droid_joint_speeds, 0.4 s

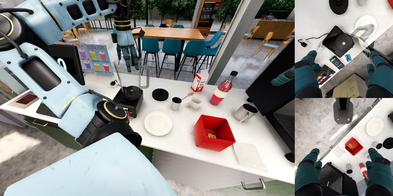R joints 148 0 -114 57 150 -106 -37, 412 12 465, 0 0 -100, 0 100 0, 112, tips 19 -66 131, 19 66 131, -19 66 131, -19 -66 131. L joints 43 135 -29 104 -54 102 -102, 252 514 362, -1 1 -100, -5 -100 -1, 112, tips 19 67 129, 19 -71 128, -19 -71 128, -19 68 129. Torso joints 845. Camera 95 74 569, 37 61 -70, 85 -52 0

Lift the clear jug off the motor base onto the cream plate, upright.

[0.00, -0.01, 0.00, -0.01, 0.00, 0.00, 0.00, 0.00, 0.000, 0.000, 0.000, 0.000, 0.000, 0.000, 0.000, 0.000, 0.000, 0.000, 0.000, 0.000, -0.40, 0.01, 0.57, 0.31, 0.29, -0.20, 0.59, 0.04, 0.000, 0.000, 0.000, 0.000, 0.000, 0.000, 0.000, 0.000, 0.000, 0.000, 0.000, 0.000, -0.001]
